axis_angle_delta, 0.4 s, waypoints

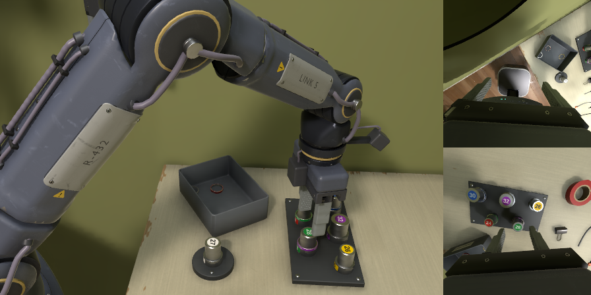R 488 -399 87, 0 0 -100, -65 -76 0, 52. L 446 -11 286, 0 0 -100, 0 -100 0, 110. Camera -46 -632 586, 66 52 -54, 62 -78 0

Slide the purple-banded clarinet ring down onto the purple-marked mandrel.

right position: -0.2 -0.2 -4.9; rotation: 0.17 0.01 -0.99 1.4
left position: 0.0 0.0 0.0; rotation: -0.87 -0.50 0.00 0.1
